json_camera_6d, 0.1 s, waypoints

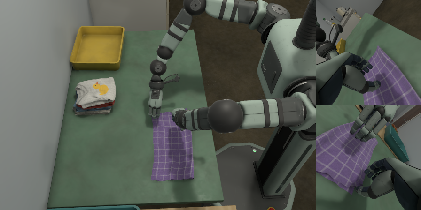R -1 30 1372, 0 62 78, -14 78 -61, 35, tips 13 15 104, 18 63 105, 3 63 105, -11 63 102. L 95 79 1296, -1 60 80, 19 79 -59, 34, tips 13 -16 104, 18 -63 105, 3 -63 106, -11 -63 102. Base. Camera 1920, -1 -62 -79
{"right": {"position": [-0.001, 0.030, 1.372], "rotation": [0.990, 0.115, -0.085, -0.143, 0.776, -0.614], "gripper": 0.035, "thumb": [0.013, 0.015, 0.104], "index": [0.018, 0.063, 0.105], "middle": [0.003, 0.063, 0.105], "ring": [-0.011, 0.063, 0.102]}, "left": {"position": [0.095, 0.079, 1.296], "rotation": [0.981, -0.149, 0.120, 0.192, 0.786, -0.587], "gripper": 0.034, "thumb": [0.013, -0.016, 0.104], "index": [0.018, -0.063, 0.105], "middle": [0.003, -0.063, 0.106], "ring": [-0.011, -0.063, 0.102]}, "base": [0.000, 0.000, 0.000]}

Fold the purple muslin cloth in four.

{"right": {"position": [0.005, 0.030, 1.374], "rotation": [0.999, 0.043, -0.029, -0.052, 0.783, -0.620], "gripper": 0.035, "thumb": [0.013, 0.015, 0.104], "index": [0.018, 0.063, 0.105], "middle": [0.003, 0.063, 0.105], "ring": [-0.011, 0.063, 0.102]}, "left": {"position": [0.111, 0.052, 1.338], "rotation": [0.995, -0.081, 0.063, 0.102, 0.794, -0.599], "gripper": 0.033, "thumb": [0.013, -0.016, 0.104], "index": [0.018, -0.062, 0.105], "middle": [0.003, -0.063, 0.106], "ring": [-0.011, -0.062, 0.102]}, "base": [0.000, 0.000, 0.000]}
